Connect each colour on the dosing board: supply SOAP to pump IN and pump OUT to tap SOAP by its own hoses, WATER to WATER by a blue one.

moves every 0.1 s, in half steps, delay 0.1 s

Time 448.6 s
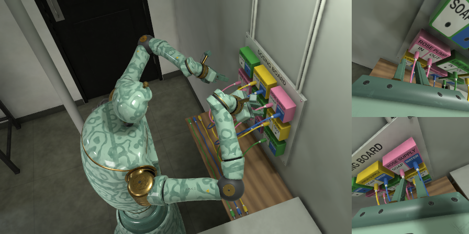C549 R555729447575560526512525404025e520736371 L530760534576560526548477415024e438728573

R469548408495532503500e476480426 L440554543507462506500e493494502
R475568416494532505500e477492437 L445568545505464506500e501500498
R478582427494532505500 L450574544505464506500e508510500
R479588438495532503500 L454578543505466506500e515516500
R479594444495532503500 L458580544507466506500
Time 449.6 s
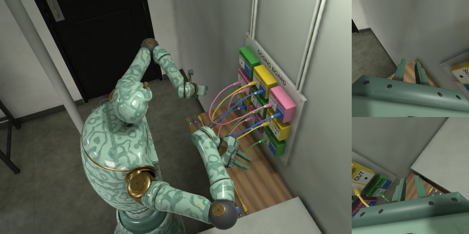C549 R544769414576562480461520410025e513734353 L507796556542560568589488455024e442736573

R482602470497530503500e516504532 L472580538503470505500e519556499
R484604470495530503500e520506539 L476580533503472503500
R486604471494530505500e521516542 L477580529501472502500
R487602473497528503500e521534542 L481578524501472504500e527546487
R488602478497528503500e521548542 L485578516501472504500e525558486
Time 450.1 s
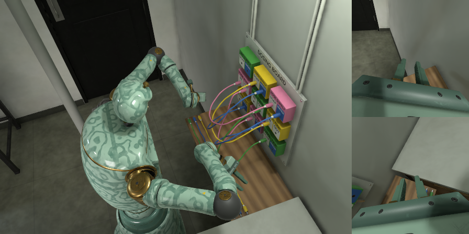C549 R539797405566563459438516423025e517737361 L500818566520560578598492481024e448749572

R493604481494530505500e521558543 L490576507501474504500e531554480
R498602485494530505500e516564546 L493570496499474504500
R504600493494532507500e512568545 L494562477498472506500
R512594501493534508500e507570548 L499550460498470506500
R518586511493534508500e504568551 L501538446499470504500
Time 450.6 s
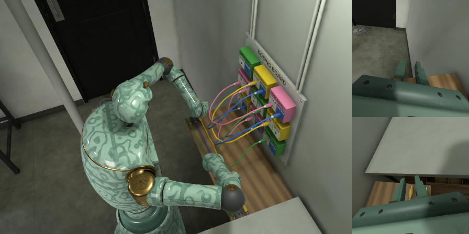C549 R539828401547561437416509446025e522756377 L497839565494560580599497510024e462763562

R524572519495530509500 L502524436499472504500
R521554523495526509500 L502510442499478504500
R515534519498518508500 L502502457499484504500
R508516515501508504500 L499500475498490501500
R502504507502502501500
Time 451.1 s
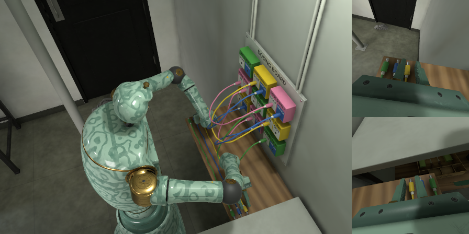C549 R544844405526560424405500468025e522768388 L498844551476560576595500530024e472766550

hold
hold
hold
R502504501 L500506500
R502512501498500501500 L500514500
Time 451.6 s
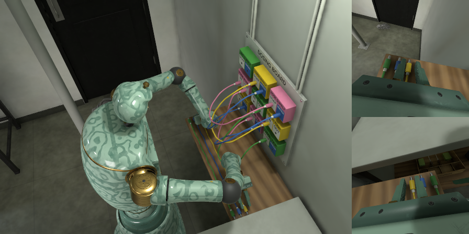C549 R545844405526561425405500468025e521768388 L498844551475560576595500531024e472766550

R499520502 L501520498
R500524500 L501524498
R500524500 L500526500
R498524499 L498524499
R498516499 L498514501
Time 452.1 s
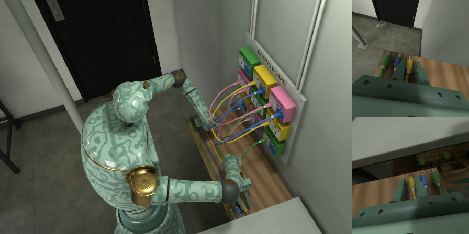C549 R545850406525560424405499468025e520774390 L498850551475560576595500531024e472771548

L498504499
hold
R500498500500500500476 L498500499500500500476
hold
hold
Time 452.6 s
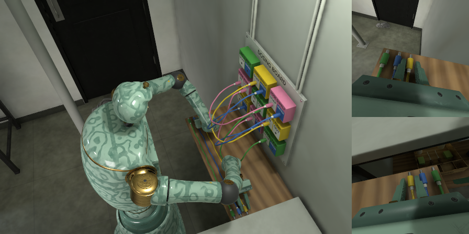C549 R545851406525560424405499468015e520774390 L498851550475560576595500531015e472772548

hold
hold
hold
R498490501 L498490499
R497478503501498498500 L501480498500500500500
R500466508503496497500 L506468495501502498500
